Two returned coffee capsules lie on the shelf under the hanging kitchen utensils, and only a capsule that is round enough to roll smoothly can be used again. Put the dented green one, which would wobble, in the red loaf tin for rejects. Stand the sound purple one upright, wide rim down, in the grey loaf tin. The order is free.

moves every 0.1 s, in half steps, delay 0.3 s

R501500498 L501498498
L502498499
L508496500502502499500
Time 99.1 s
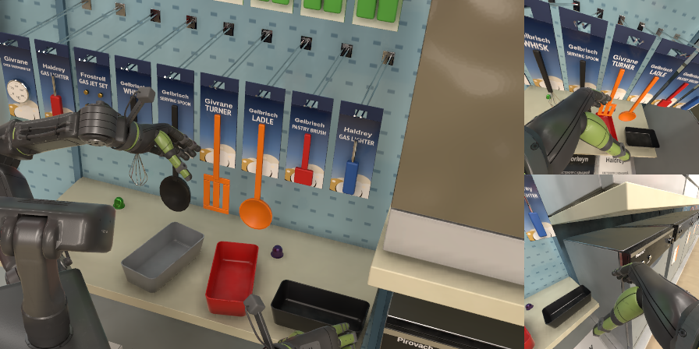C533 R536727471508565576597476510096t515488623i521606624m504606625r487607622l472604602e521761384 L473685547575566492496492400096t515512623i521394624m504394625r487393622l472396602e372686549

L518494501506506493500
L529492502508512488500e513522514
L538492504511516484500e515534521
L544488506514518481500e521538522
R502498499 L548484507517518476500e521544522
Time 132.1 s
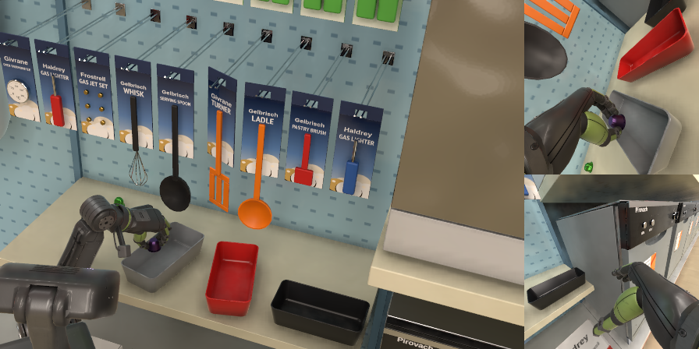C533 R536758471508565576597476510096t515488623i521606624m504606625r487607622l472604602e521792384 L446770586501592539412519457021t515472625i524436626m506436625r490457556l478458551e392794541

L503548505501498498500
L501554502
L502552501500500500500
L502544499
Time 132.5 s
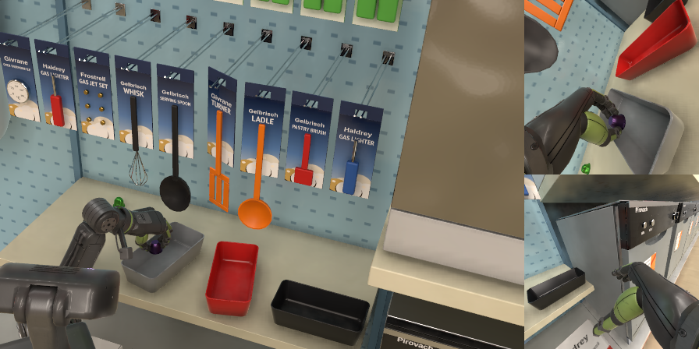C533 R536758471508565576597476510096t515488623i521606624m504606625r487607622l472604602e521792384 L447775589501592539412519457021t515472625i524436626m506436625r490457556l478458551e391796539

L501530498
L501516498
L501506498
hold
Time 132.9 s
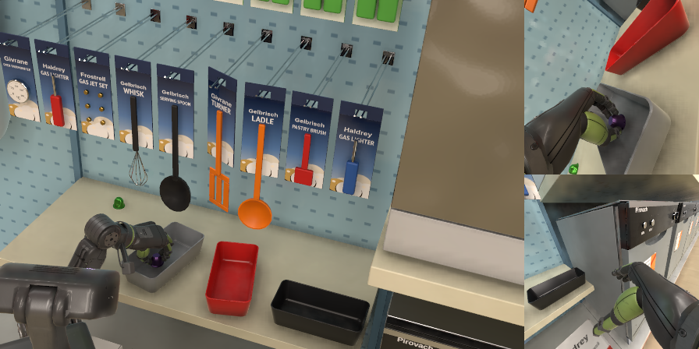C533 R536758471508565576597476510096t515488623i521606624m504606625r487607622l472604602e521792384 L447786589501592539412520456021t515472625i524436626m506436625r490457556l478458551e390803530

hold
L502500501t503491498i499506499m500504499
L502496501t501497499i500502499m500501499
L500484500t500501500i500499500m500499500
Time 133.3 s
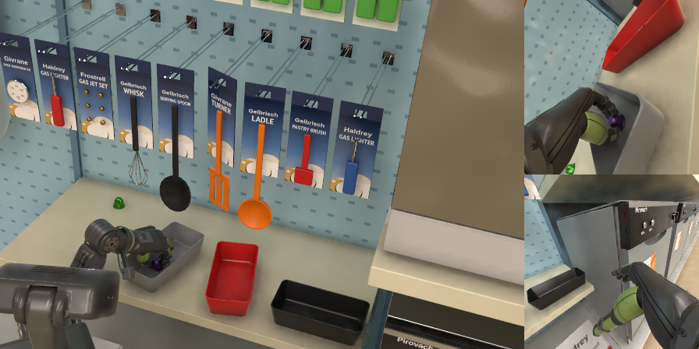C533 R536758471508565576597476510096t515488623i521606624m504606625r487607622l472604602e521792384 L447788589501592539412520456021t515472625i524436626m506435625r490457556l478458551e390804529

L501468498t500503500i500497500m500497500
L501452498t500505500i500495500m500495500
L500444500t500516499i499483499m500484500r500500503l501502502
L496440501502496499500t500513499i499485499m500487500r500501504l500501502
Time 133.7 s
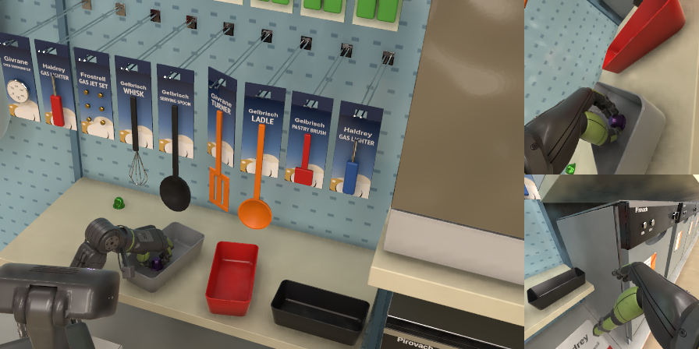C533 R536758471508565576597476510096t515488623i521606624m504606625r487607622l472604602e521792384 L447787589501592539412520456023t515473625i525435626m506434625r490457556l478458551e390804530

L484444504504490495500t500508500i499491500r500502507l500502505
L460462518507476489500i500498500r500501504l500501504
L437486534509462484500r500499503
L430506549503456480500r500500502l500500502
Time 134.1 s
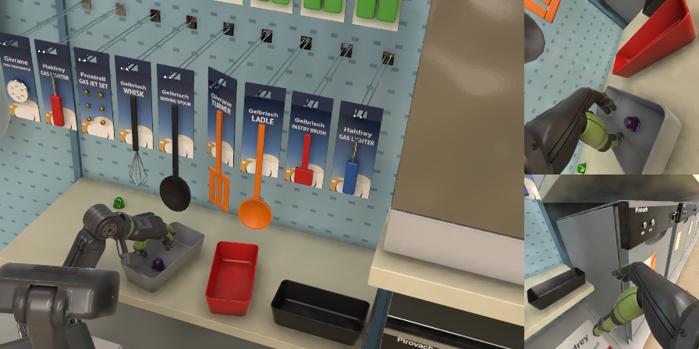C533 R536758471508565576597476510096t515488623i521606624m504606625r487607622l472604602e521792384 L447776589501592540413520455050t515486624i524420625m506421625r490458558l478459553e391797537

L434514559499454481500r500500502
L439520564494454484500l501500502
L444524568490454485500r500501501
L449524573490454483500r500501501
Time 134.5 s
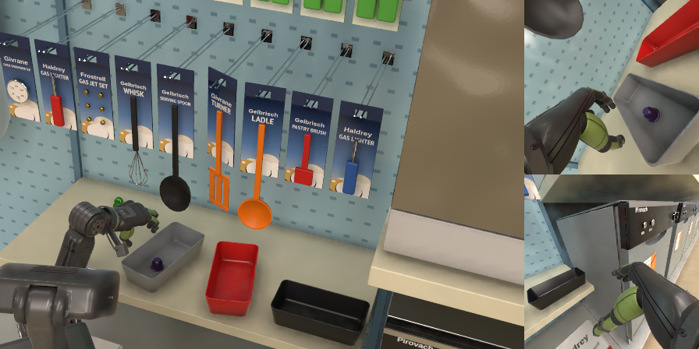C533 R536758471508565576597476510096t515488623i521606624m504606625r487607622l472604602e521792384 L433773598501590543432533434054t515488624i524418625m506419625r490459564l478461557e391801534

L450522576490454483500r500501501l500500501
L454520577489452480500
L457518580489448478500
L465516584487444478500
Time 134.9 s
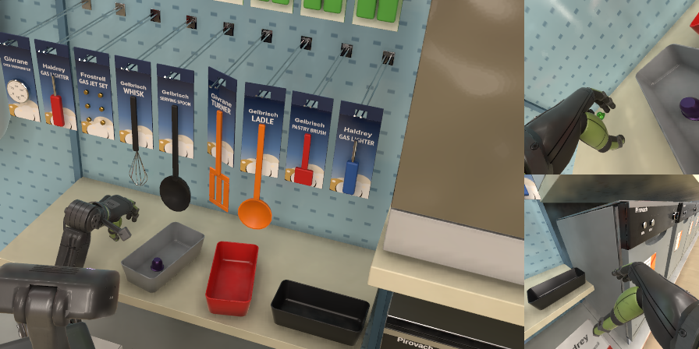C533 R536758471508565576597476510096t515488623i521606624m504606625r487607622l472604602e521792384 L422777611499593538459534415054t515488624i524418625m506419625r490460565l479461559e393801534

L469510585486440475500
L476502580489436472500
L484498572491436473500
L491492564495436474500
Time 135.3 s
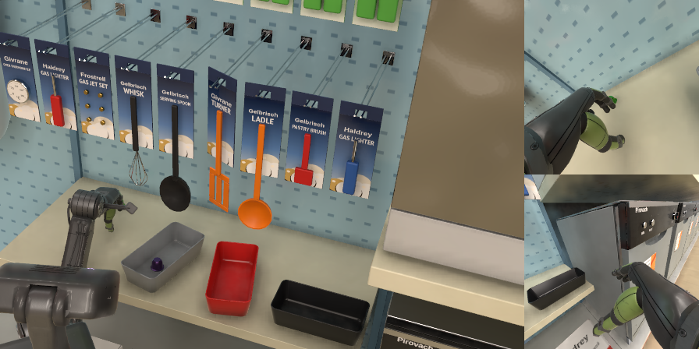C533 R536758471508565576597476510096t515488623i521606624m504606625r487607622l472604602e521792383 L412782630502596528505528404054t515488624i524418625m506419625r490460566l479461560e401794543

L497488557499436475500
L502488546501440480500
L505490536502450484500
L505490526504460486500
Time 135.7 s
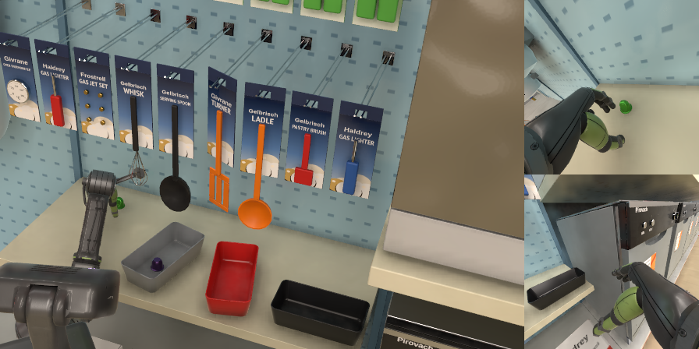C533 R536758471508565576597476510096t515488623i521606624m504606625r487607622l472604602e521792383 L408782645510596525554516417054t515488624i524418625m506419625r490460566l479461560e410782552

R501498498 L504492516505472491500
L502494507503486497500
hold
hold
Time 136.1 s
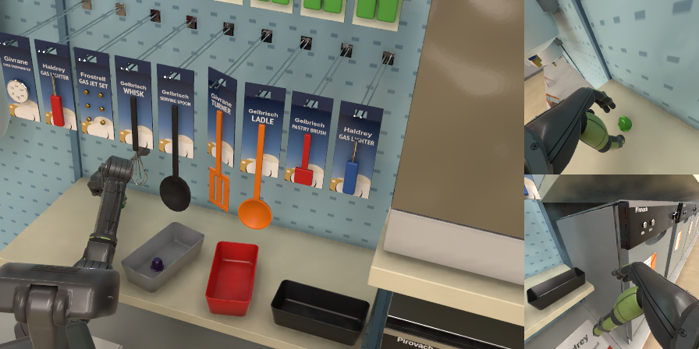C533 R536758471508565576597476510096t515488623i521606624m504606625r487607622l472604602e521792383 L409781653512595530580509441054t515488624i524418625m506419625r490460566l479461560e416774557

hold
L501512498t500495500i500505500m500505500
L500528500502500499500
L501538504t500495500i500505500m500505500
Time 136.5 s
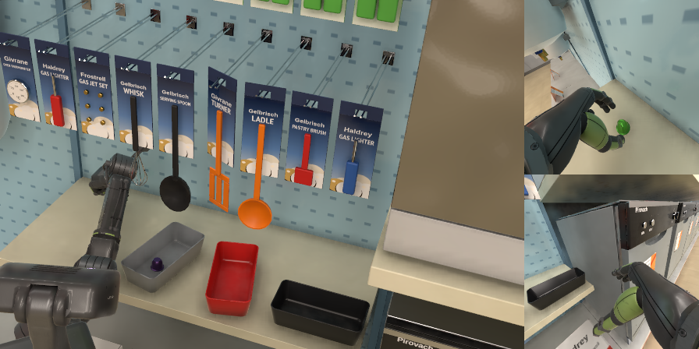C533 R536758471508565576597476510096t515488623i521606624m504606625r487607622l472604602e521792383 L409781654511594532583509444054t515488624i524418625m506419625r490460566l479461560e416773557

L502536509t500496500i500505500m500505500
L502526507t500496500i500505500m500505500
L503514503t500496500i500505500m500505500
L502504501t500496500i500505500m500505500
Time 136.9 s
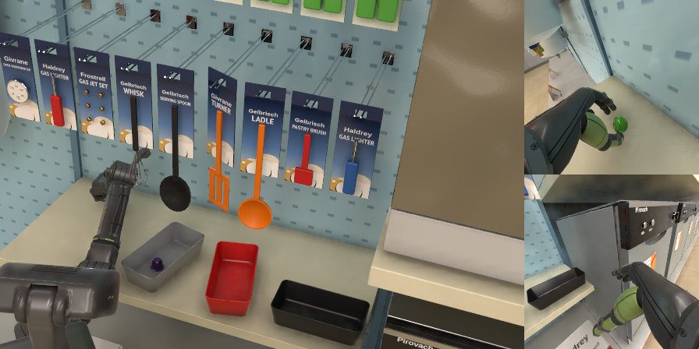C533 R536758471508565576597476510096t515488623i521606624m504606625r487607622l472604602e521792383 L409787655512594533583509444043t515483625i524424625m506424625r490460566l479461560e416776556

Lt500495500i500505500m500504500
Lt500495500i500505500m500505500
Lt500495500i500505500m500504500
Lt500494500i500505500m500505500
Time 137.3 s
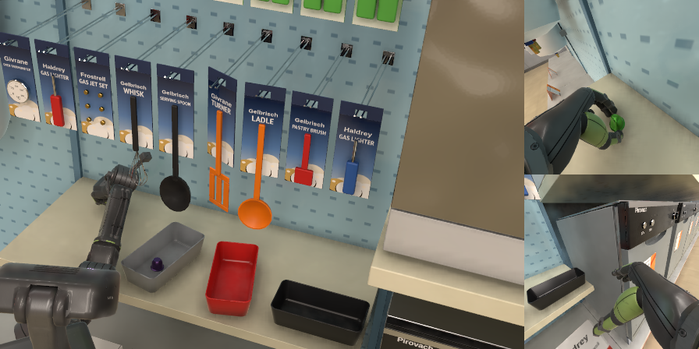C533 R536758471508565576597476510096t515488623i521606624m504606625r487607622l472604602e521792383 L410790656512594533583509444032t515478625i524431625m506432625r490460566l479461560e416777555

Lt499499500i500501500m500505500
Lt499496499i500502499m500501500
Lt500491498i499504499m500501499r500500499l500500499
Lt500486497i499506498m500503498r500500497l500500497
Lt500486496m500504498l501500497
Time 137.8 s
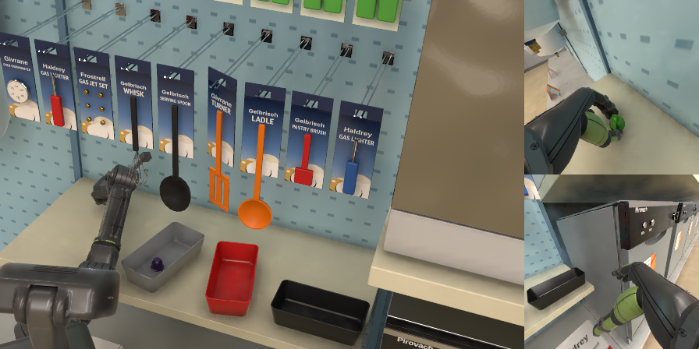C533 R536758471508565576597476510096t515488623i521606624m504606625r487607622l472604602e521792383 L410790656512594533583509444026t516477625i524435626m506436626r490460566l479461560e416777555

L501498498t500486497i499507498m500505498r500500497
L501484498r500500497l501499498
L500464500l501500498
L496442499509514505500t501491498i499506499m500504499r500500497l500500498
L492432498518528509500l500500498
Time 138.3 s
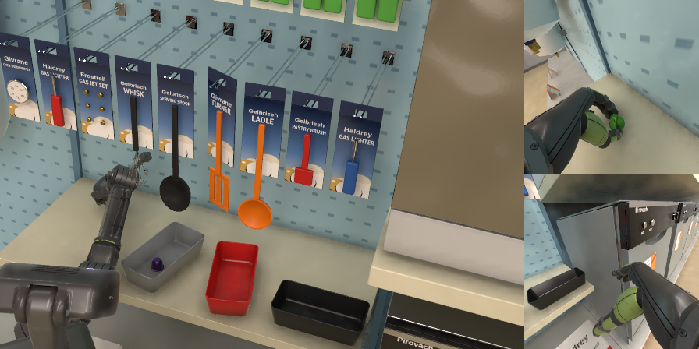C533 R536758471508565576597476510096t515488623i521606624m504606625r487607622l472604602e521792383 L410790656512594533583509444024t515475624i524435625m506436625r490460563l479461557e416777555

L496442493526542518500t502491498r500499497l500500498
L505456483535550524500l500499498
L523468469542552528500
L537474456544548529500t501489497r499499499l500499499
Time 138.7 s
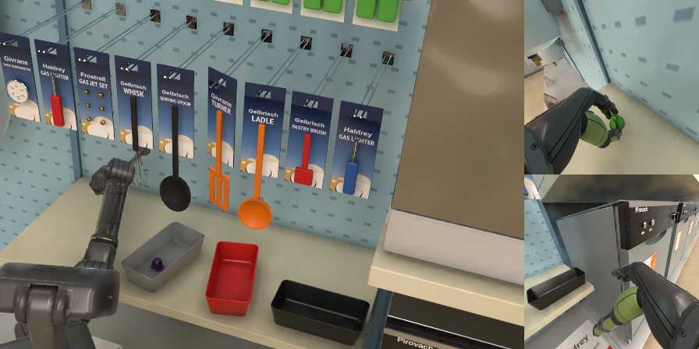C533 R536758471508565576597476510096t515488623i521606624m504606625r487607622l472604602e521792383 L409778656513591539573518434024t515475625i524435626m506436625r490460559l479460554e412779554

L552480446542542528500t501488497i499507498m500505498l500499499e459574437
L566484439541538526500t502487497r500499499e464564436
L573488439536532520500i499508498r500499499e477552442
L574492441529524514500r500498499e487542449
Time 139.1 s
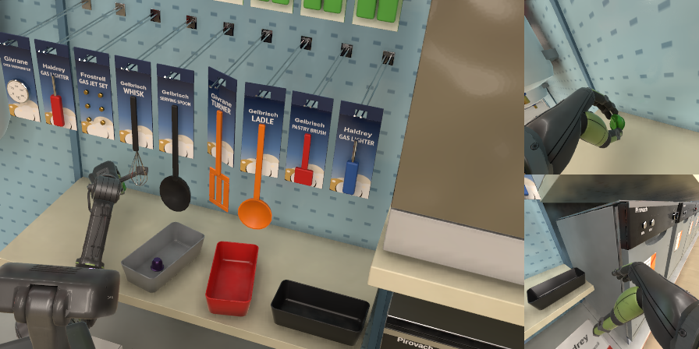C533 R536758471508565576597476510096t515488623i521606624m504606625r487607622l472604602e521792383 L415771649513579560538552423024t515475624i524435626m506436625r490459557l478459552e404796542

L576494442524522511500
L575492444520520510500
L575494444514518508500t501489498i499507498
L575496446511514505500t501490498i499506498m499504498
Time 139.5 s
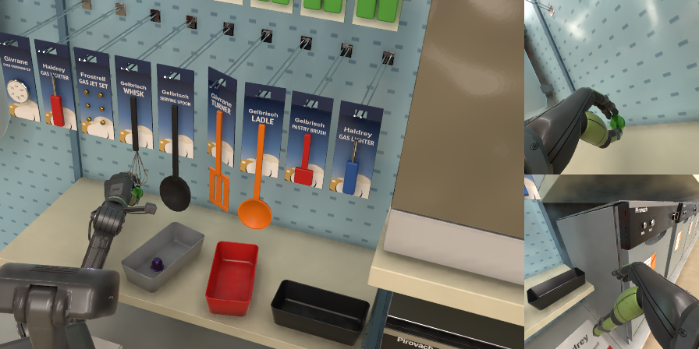C533 R536758471508565576597476510096t515488623i521606624m504606625r487607622l472604602e521792383 L429769638516566573515572432024t516475624i524435626m507436625r490458556l478458551e400804533

L577496446507512504500t501491498
L577494446505512504500t502490498m500503499
L577496446501512504500
L577500446498512506500e527506491
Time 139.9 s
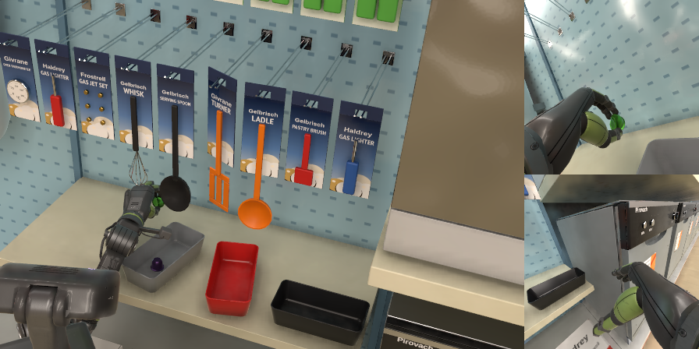C533 R536758471508565576597476510096t515488623i521606624m504606625r487607622l472604602e521792384 L445768626523558578502580440024t515475625i524435626m506436625r490457556l478458551e403809526

L575500444495510505500e530504496
L575502444492510506500
L574502443487510509500
L574502441485508510500t501488498m500504499
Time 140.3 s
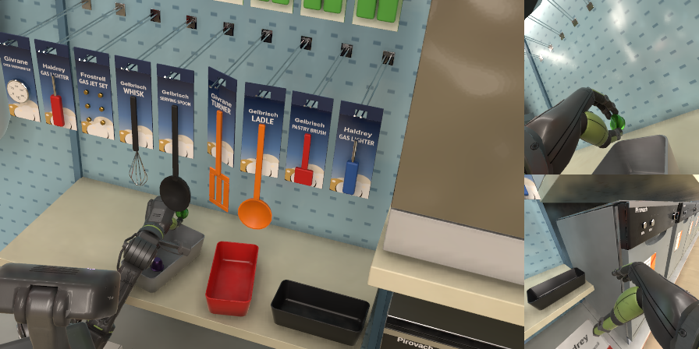C533 R536758471508565576597476510096t515488623i521606624m504606625r487607622l472604602e521792384 L464768613528558577493581441024t516475625i524435625m506436625r490457556l478458551e411812522

L573500439480508511500t501487497i498507498
L571498439475510514500
L567494437472512517500m499505498
L565494437469512521500i499508498
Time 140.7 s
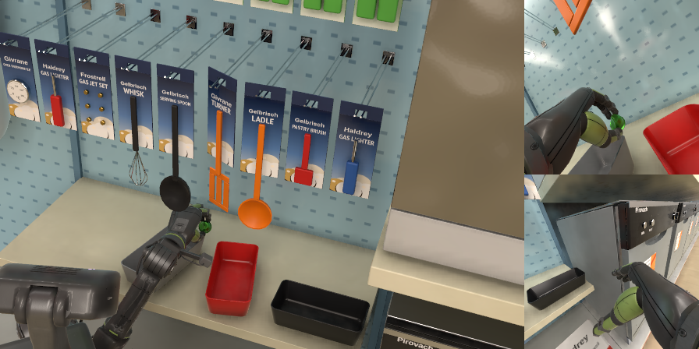C533 R536758471508565576597476510096t515488623i521606624m504606625r487607622l472604602e521792384 L478769602528566570486575436024t516475625i524435625m506436625r490457556l478458551e419811523

L558494441468512520500
L549494449471510517500
L536496460477508515500
L524496471482506512500t501491498i499506498m500503499
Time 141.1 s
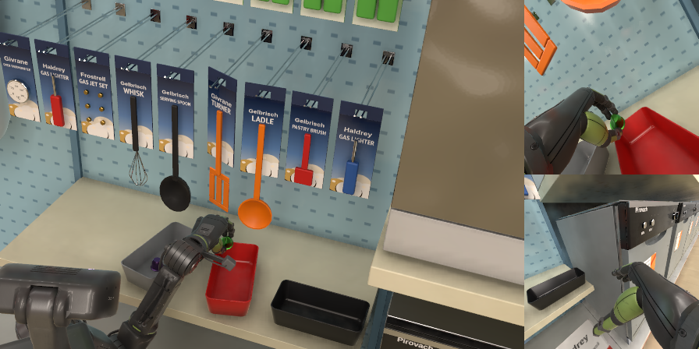C533 R536758471508565576597476510096t515488623i521606624m504606625r487607622l472604602e521792384 L494770587523583551470555422024t516475625i524435626m506436625r490457556l478458551e439804526

L512496485
L504498495
hold
hold
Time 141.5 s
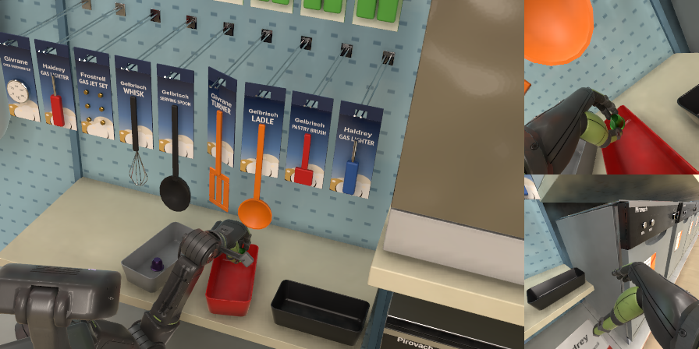C533 R536758471508565576597476510096t515488623i521606624m504606625r487607622l472604602e521792384 L501769579516592537462540417024t516475625i524435626m506436625r490457556l478458551e447799527

hold
hold
L498498499
L498498501
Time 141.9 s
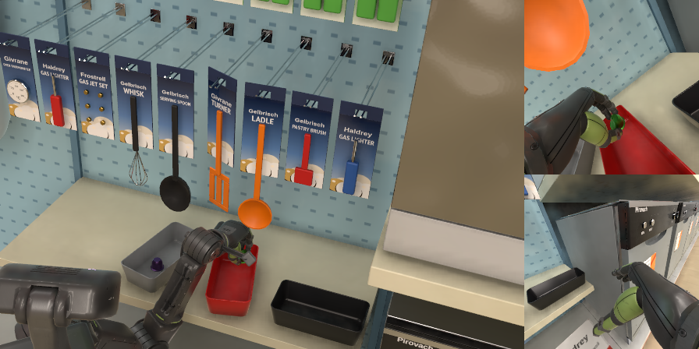C533 R536758471508565576597476510096t515488623i521606624m504606625r487607622l472604602e521792384 L501770578516592535461539416024t516475625i524435625m506436625r490457556l478458551e448798526

hold
hold
hold
L496516501500502500500
L493538502
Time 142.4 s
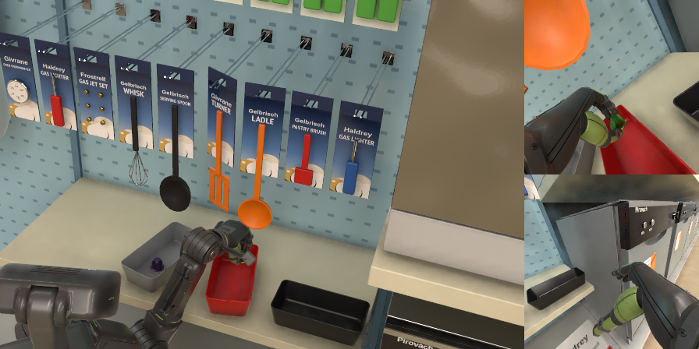C533 R536758471508565576597476510096t515488623i521606624m504606625r487607622l472604602e521792384 L501770579516592535461539416024t516475625i524435625m506436625r490457556l478458551e448799526

L495556503
L498560501
L498552499e464528482
L498540499
